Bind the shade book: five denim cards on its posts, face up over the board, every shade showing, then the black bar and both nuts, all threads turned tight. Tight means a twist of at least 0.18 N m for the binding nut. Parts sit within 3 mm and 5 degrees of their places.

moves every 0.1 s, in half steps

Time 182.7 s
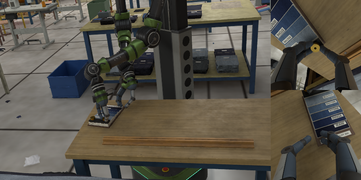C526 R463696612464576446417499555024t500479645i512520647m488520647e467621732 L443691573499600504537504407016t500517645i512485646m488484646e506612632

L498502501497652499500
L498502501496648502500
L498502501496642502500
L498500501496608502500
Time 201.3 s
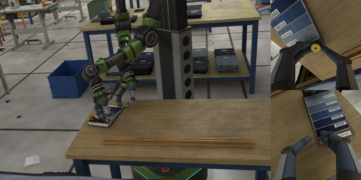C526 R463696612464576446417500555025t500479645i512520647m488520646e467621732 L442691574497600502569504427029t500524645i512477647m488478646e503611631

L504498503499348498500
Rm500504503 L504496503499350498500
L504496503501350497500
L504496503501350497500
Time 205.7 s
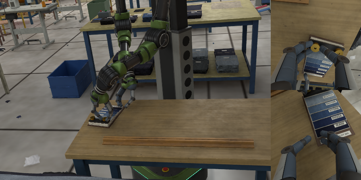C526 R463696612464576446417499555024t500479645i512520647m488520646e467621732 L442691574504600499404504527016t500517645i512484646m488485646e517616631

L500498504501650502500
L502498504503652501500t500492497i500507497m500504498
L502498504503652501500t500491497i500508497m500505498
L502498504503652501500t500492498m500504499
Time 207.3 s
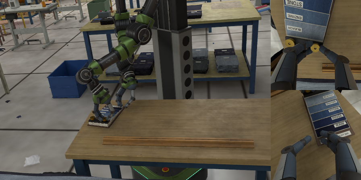C526 R463696612464576446417499555024t500479645i512520647m488520647e467621732 L443692574497600502593504463015t500517645i512485646m488485646e494604623

L499498498497652499500
L499498498497654499500
Rm500505501 L499498498496654500500
L498498501496654502500
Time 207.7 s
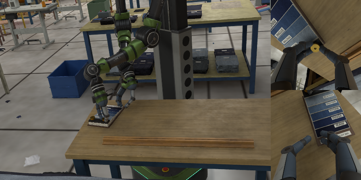C526 R463696612464576446417499555024t500479645i512520647m488520647e467621732 L442692574499600504537504407015t500517645i512485646m488485646e505612632

L498498501496652502500
L498498501496648502500
L498498501497642504500
L498498501497608504500m500504499
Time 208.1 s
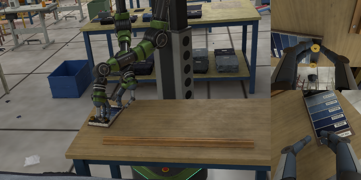C526 R463696612464576446417499555025t500479645i512520647m488520646e467621732 L442692574503600504461505408015t500517645i512485646m488486646e515617637

L497496499496566504500
hold
hold
Rm500504503 Lt500493497i500506498m500502499
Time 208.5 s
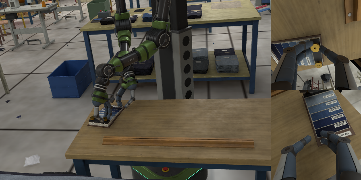C526 R463696612464576446417500555025t500479645i512520647m488520646e467621732 L442691573502600502443502418015t500517645i512485646m488485646e518618638

L500498500t500494498
Lt500495498i500505498
Lt500498499i500502499m500501499
Lt500501500i500500499m500500501
L501498502502498499500t500502500i500499500m500499500
L501496502502494499500t500503500i500497500m500497500
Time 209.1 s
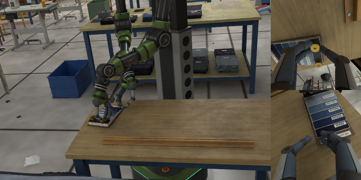C526 R463696612464576446417499555024t500479645i512520647m488520647e467621732 L442691573501600502443502418018t500518645i512483646m488483647e519618638

L501496502500464500500t500504500i500496500m500496500
L501498502500424500500t500505500i500495500m500494500
Rm500505502 L503498501500388500500
L502498499498364501500t500502501m500497500
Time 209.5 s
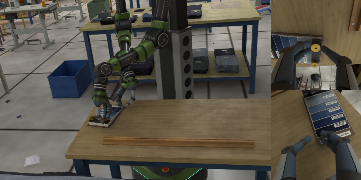C526 R463696612464576446417499555024t500479645i512520647m488520647e467621732 L442691574501600503471504405028t500523645i512478646m488478647e516617637

L502498499498354501500t500501501
L501498497496350500500
L501496497497348499500
L502496499497348499500
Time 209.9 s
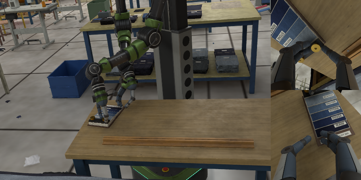C526 R463696612464576446417499555024t500479645i512520647m488520647e467621732 L442691574498600503547504412030t500524646i512478646m488477647e506612632

L503496501499348498500
Rm500505501 L504498503499348498500
L505498502499348498500
L505498502501350497500
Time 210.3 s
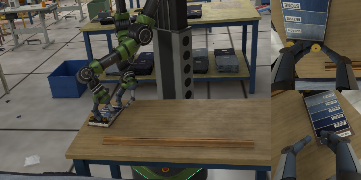C526 R463696612464576446417499555024t500479645i512520647m488520646e467621732 L442691574496600501593504464030t500524646i512478646m488477647e494604624

Rm500505502 L504496503502350499500
L504496503502350499500
L503496505502348499500
L502496504502348499500
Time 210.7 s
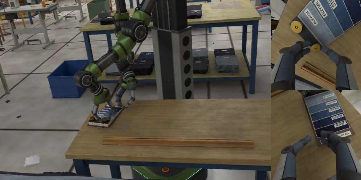C526 R463696612464576446417500555025t500479645i512520647m488520646e467621732 L442691574497600498585504552030t500524646i512478646m488477647e490598615

L502496504502348499500
L502498504502348499500
Rm500505503 L499498503500348500500
L500500504501348502500
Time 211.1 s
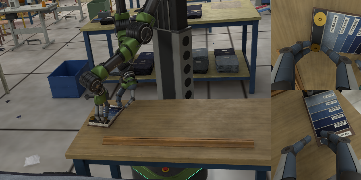C526 R463696612464576446417500555025t500479645i512520647m488520646e467621732 L442691574499600496520504598030t500524646i512478646m488477647e497601614

Rm500504503 L500498504501350502500
L499498503501350502500
L499498503501348502500
L498498501501348502500
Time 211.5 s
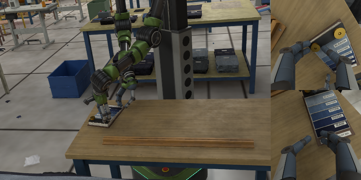C526 R463696612464576446417499555024t500479645i512520647m488520647e467621732 L442691574502600496443504582030t500524646i512478646m488477647e508610621

L499500503502348504500
L498498501500348504500
L498498501499352503500
L500498500499356503500
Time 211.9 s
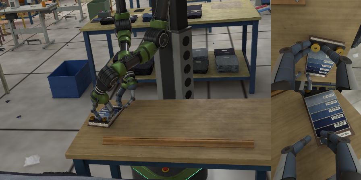C526 R463696612464576446417499555024t500479645i512520647m488520647e467621732 L442691574504600500401504514030t500524646i512478646m488477647e517616631

L497498499497378504500
L496498500498418505500
hold
hold
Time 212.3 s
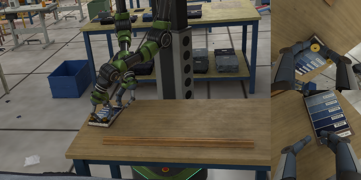C526 R463696612464576446417499555024t500479645i512520647m488520647e467621732 L442691574502600501407502462030t500524646i512478646m488477647e520617636

Rm500505502
L501500502
hold
Lt500495500i500504501m500505500
L501500502499500498500
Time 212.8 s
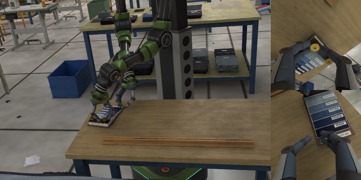C526 R463696612464576446417499555024t500479645i512520647m488520647e467621732 L442691574502600501408502460029t500523646i512478646m488478647e520618636

Rm500505501 Lt500494500i500504500m500505500
Lt500494500i500506500m500505500
Lt500498499i500503499m500502499
Lt500495498i500505499m500504499
Lt500491496i500508497m500507497
Rm500504502 Lt500490496i500509497
L501498502500502500500t500490496m500507497
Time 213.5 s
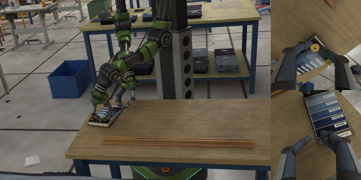C526 R463696612464576446417500555025t500479645i512520647m488520646e467621732 L442691574502600501408502460017t500517645i512483647m488484646e520618636

L499498503500506500500i500509497m500507498
Rm500504503 L501498502500526500500
L501498502500562500500
L502498504500600500500
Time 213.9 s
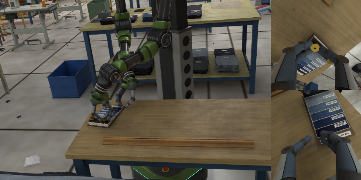C526 R463696612464576446417499555024t500479645i512520647m488520646e467621732 L442691574503600500404503471016t500517645i512483647m488485646e519617636

L500498504500628500500
L500498504503642501500
L500498504503648501500
L500496504503652501500
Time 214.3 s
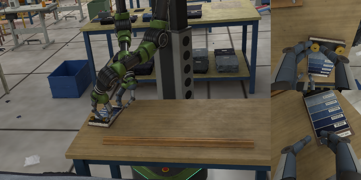C526 R463696612464576446417499555024t500479645i512520647m488520647e467621732 L442691574504600498409504540016t500517645i512483647m488485646e514614628

L502496504503652501500
L502496504503652501500
L502496504503652501500
L501496502503652501500
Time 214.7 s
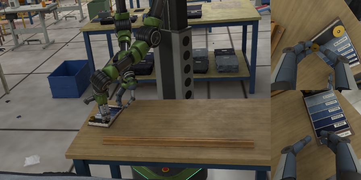C526 R463696612464576446417499555024t500479645i512520647m488520647e467621732 L442691574501600496467504594016t500516645i512483647m488485646e505607619

L503496501504650498500
L503496501502650499500
L503496501501650497500
L503496501501652497500
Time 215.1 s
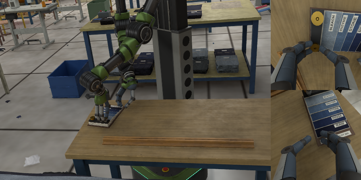C526 R463696612464576446417499555024t500479645i512520647m488520647e467621732 L443692574497600497545504589016t500516645i512483646m488485646e494599613

L502496499501652497500
L500496500499652498500
Rm500505502 L500496500499652498500
L499496498497652499500
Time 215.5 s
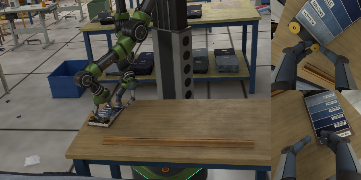C526 R463696612464576446417499555024t500479645i512520647m488520647e467621732 L443692574496600500596504529016t500516645i512483646m488485646e491599617

L499496498496652497500
L501496497496652497500
L499496498496654497500
L499498498497654499500
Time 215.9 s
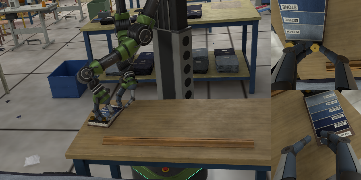C526 R463696612464576446417499555024t500479645i512520647m488520647e467621732 L442692574497600503587504451015t500516645i512484646m488485646e497607626

L499498498497654499500
L499496498496654502500
L498496501496654502500
L498498501496652502500
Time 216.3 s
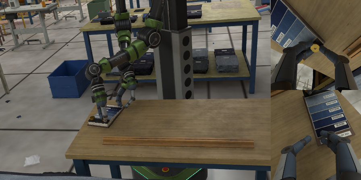C526 R463696612464576446417499555024t500479645i512520647m488520647e467621732 L442692574500600505523504403015t500517645i512484646m488485646e509614634

L498498501496648502500
L498498501497636504500
L498496501496600504500
hold
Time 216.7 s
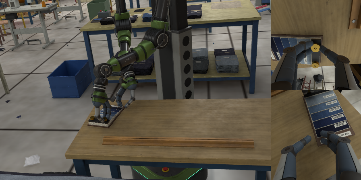C526 R463696612464576446417499555024t500479645i512520647m488520647e467621732 L442692574503600504452504412015t500517645i512485646m488485646e517617637

hold
hold
Rm500504501
hold
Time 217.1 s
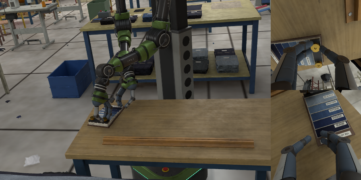C526 R463696612464576446417499555024t500479645i512520647m488520647e467621732 L442692574502600502443503418015t500517645i512485646m488485646e518618638

Lt500493498i500505498m500504499
Rm500504502 Lt500498499i500502499m500501499
Lt500501500i500499500m500499500
L500496500500498500500t500502500i500498500m500498500
L500496500500490500500t500503500i500497500m500497500
L502498499500456500500t500504500i500496500m500496500
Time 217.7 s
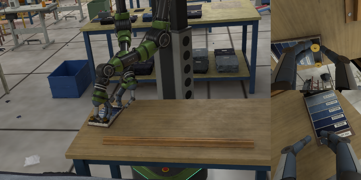C526 R463696612464576446417499555025t500479645i512520647m488520646e467621732 L442691574501600502444502417020t500519645i512482646m488482646e518618638

L503498501500416500500
L503498501500382500500t500502500i500497500m500497500
Rm500504503 L503498501498362501500t500501500m500497500
L502498499498354501500t500501500
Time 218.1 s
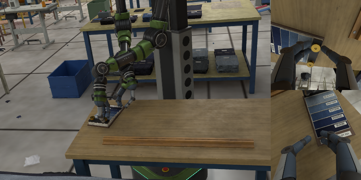C526 R463696612464576446417499555025t500479645i512520647m488520646e467621732 L442691574500600504493504400027t500522645i512478646m488479646e513616636

L502498499497350499500i500499500
L502496499497348499500t500501500
L502496499497348499500
L503496501499348498500
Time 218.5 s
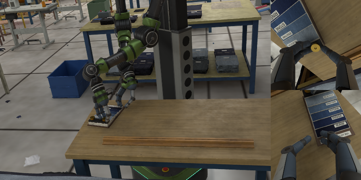C526 R463696612464576446417499555024t500479645i512520647m488520647e467621732 L442691574497600502567504426029t500523645i512477647m488478646e502610630

L504498503499348498500
L504498503501348497500
L504498503501350497500
L504496503502350499500
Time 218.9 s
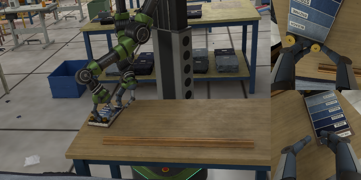C526 R463696612464576446417499555024t500479645i512520647m488520647e467621732 L442692574496600500600504498029t500524645i512477647m488478646e492602620

Rm500505502 L504496503502350499500
L504496503502348499500
L504498503502348499500
L501498502502348499500
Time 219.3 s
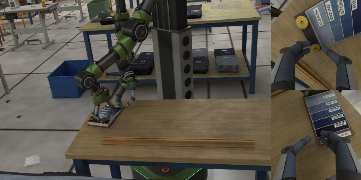C526 R463696612464576446417499555024t500479645i512520647m488520647e467621732 L442691574497600498577504564029t500524645i512477647m488478646e491598613

L500498504502350499500
L499498503500348500500
L500498504501348502500
L500500504501348502500
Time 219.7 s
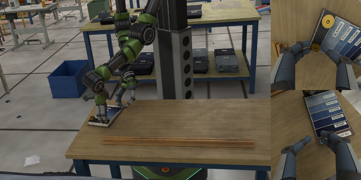C526 R463696612464576446417499555024t500479645i512520647m488520647e467621732 L442691574500600496496504600029t500524645i512477647m488478646e500604615

L499498503501348502500
L499498503501348502500
Rm500504501 L498498501502348504500
L498498501502348504500
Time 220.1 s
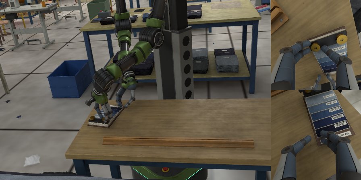C526 R463696612464576446417499555025t500479645i512520647m488520647e467621732 L442691574503600497424504565029t500524645i512477647m488478646e511612624

L498498501499350503500
Rm500504502 L498498501499352503500
L498498501499356503500
L498498501497386504500
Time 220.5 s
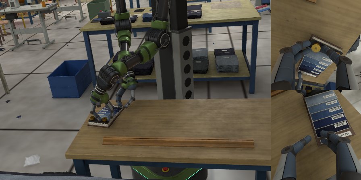C526 R463696612464576446417499555025t500479645i512520647m488520646e467621732 L442691574504600501400504491029t500524645i512477647m488478646e518617633

L496498502497428504500
L496500502
hold
hold
